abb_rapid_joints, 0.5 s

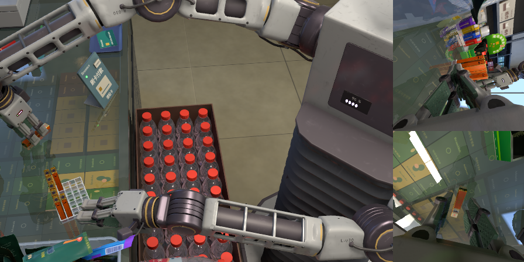R joints -61 139 10 43 -36 86 -28, 588 -665 31, -26 -2 -97, 9 -100 0, 36. L joints 54 -14 -58 59 -131 28 -101, 657 -378 30, 44 -84 -31, 14 -27 95, 0. Torso joints 320. Camera 909 120 875, -52 -41 -75, -63 78 1
T_ROB_R: MoveAbsJ [-60.9,139.0,9.9,43.2,-36.3,86.2,-27.7], vmax, fine, tool0;
T_ROB_R: g_MoveTo 35.5;
T_ROB_L: MoveAbsJ [53.8,-14.1,-58.0,59.0,-131.5,28.3,-100.7], vmax, fine, tool0;
T_ROB_L: g_MoveTo 0.0;
Set_torso [319.8];

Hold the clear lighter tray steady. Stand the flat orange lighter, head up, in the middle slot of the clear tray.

T_ROB_R: MoveAbsJ [-61.4,138.9,10.0,43.5,-36.2,85.6,-27.6], vmax, fine, tool0;
T_ROB_L: MoveAbsJ [53.7,-14.2,-58.1,58.6,-131.2,28.0,-101.0], vmax, fine, tool0;
T_ROB_L: g_MoveTo 0.2;
